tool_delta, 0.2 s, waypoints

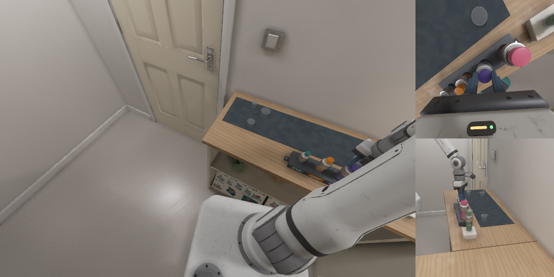R 557 580 263, 7 100 5, 52 0 -85, 29. Base. Camera 1568, 0 83 56, 100 0 0

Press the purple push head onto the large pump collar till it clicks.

R501500494500499500489 B500500500
